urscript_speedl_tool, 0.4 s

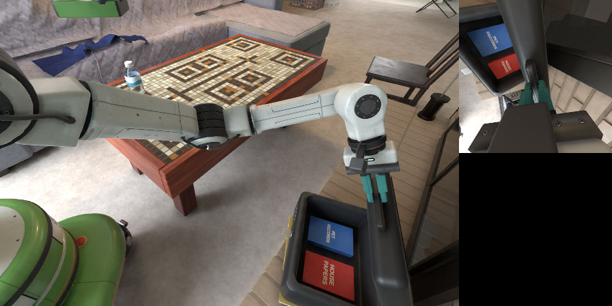R 344 427 290, 37 84 -40, 81 -50 -31, 15. Camera 1080, 0 71 71, 100 -1 0

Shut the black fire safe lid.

speedl(in_tool([-0.001, -0.027, 0.001, -0.11, 0.00, 0.02]), a=5)
rq_move(255)
